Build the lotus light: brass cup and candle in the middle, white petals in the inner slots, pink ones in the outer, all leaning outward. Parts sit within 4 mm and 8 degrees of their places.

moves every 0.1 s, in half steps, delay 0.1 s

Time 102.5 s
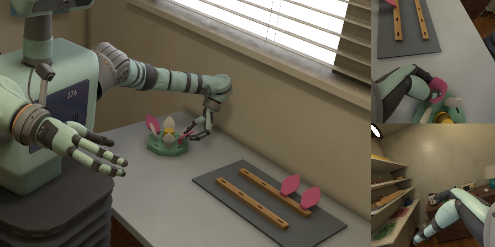C527 R481601416591538520528483406080t513490603i518589604m503590605e366603408 L522713643417555490450434555002t513469605i518453605m503454606e480661640

hold
L498504499500498497500
L498510499
L500508500
L500504500
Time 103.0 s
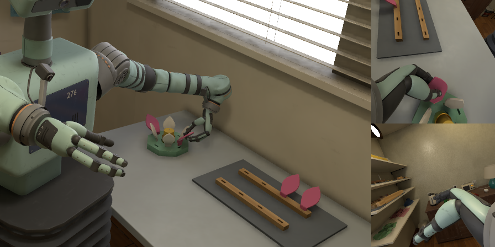C527 R481601416591538520528483406080t513490603i518589604m503590605e366603408 L522714643418556490449434555002t513469605i518453605m503454606e479662639

L498504499
L498504499
L497506500
L497508500
L497508500
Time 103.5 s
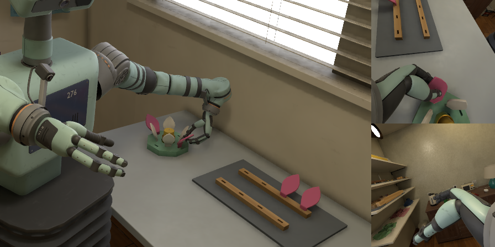C527 R481601416591538520528483406080t513490603i518589604m503590605e366603408 L522716643418556490449434555002t513469605i518453605m503454606e480664638

L497506500
L500504500
L500502500
L498500499
hold
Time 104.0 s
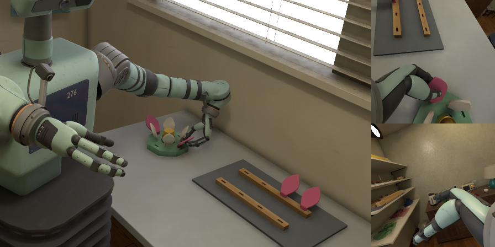C527 R481601416591538520528483406080t513490603i518589604m503590605e366603408 L522719643418556490449434555002t513469605i518453605m503454606e481665637

hold
hold
Lt500499500i500501500m500501500
Lt500501500i500499500m500499500
Lt500502500i500498500m500498500
Lt500502500i500497500m500497500
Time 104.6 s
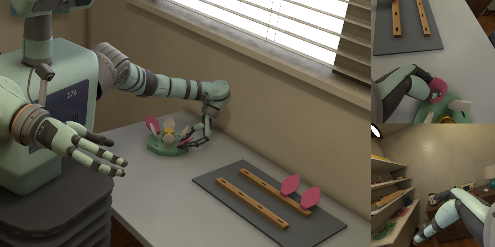C527 R481601416591538520528483406080t513490603i518589604m503590605e366603408 L522719643418556490449434555003t513470605i518453606m503454606e481666637

Lt500503500i500497500m500497500
Lt500504500i500496500m500494500
hold
hold
Li500499500
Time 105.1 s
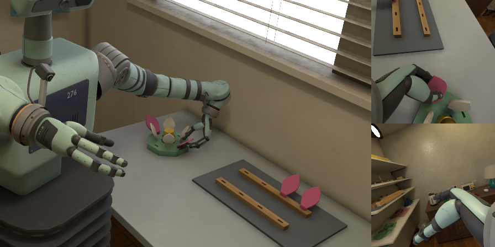C527 R481601416591538520528483406080t513490603i518589604m503590605e366603408 L522719643418556490449434555013t512474605i518449605m503448606e481666637

hold
Lm500500499
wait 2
L520470480
L542446456500494500500
L554448430499474502500e518480503
L561462414499452504500e515498496
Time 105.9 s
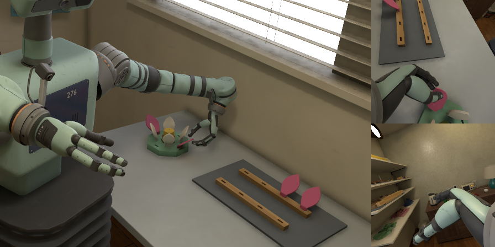C527 R481601416591538520528483406080t513490603i518589604m503590605e366603408 L528712636418556486446434553015t512474605i518448605m503447605e483662638

L576480414498434506500e520510487
L589494424497424508500e525518479
L602500439497422508500e534520471
L612502453496422505500e538520469
L615500463495420504500e537518467
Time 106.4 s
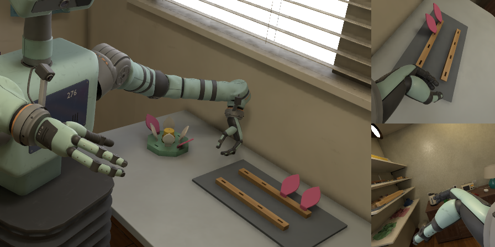C527 R481601416591538520528483406080t513490603i518589604m503590605e366603408 L553709615439550439430430513015t512474605i518448605m503447605e490664634

L615500468494420505500
L617500480493420502500
L617502490494422501500
L614502494494428501500
L604506490494438501500
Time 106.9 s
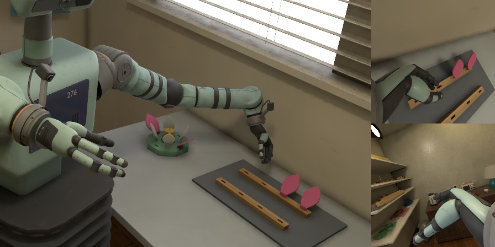C527 R481601416590538520528483406080t513490603i518589604m503590605e366603408 L586710608493543410440426469015t512474605i518448605m503447605e502667625

L571512471498460499500
L536516455500482497500
L512510467
hold
hold
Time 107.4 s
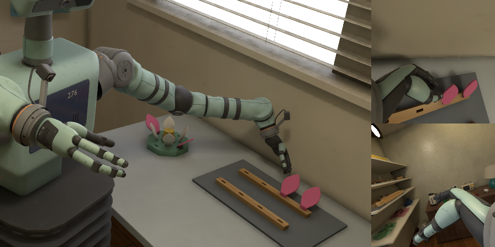C527 R481601416591538520528483406080t513490603i518589604m503590605e366603408 L601714601515541410449425457015t512474605i518448605m503447605e509668616

hold
L504506478
L508516456
L507516453
L507512460
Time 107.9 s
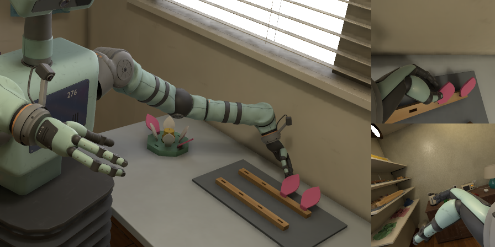C527 R481601416590538520528483406080t513490603i518589604m503590605e366603408 L602716595515541410449425457015t512474605i518448605m503447605e510670614

L504510468
L503506475
L501502486
hold
hold
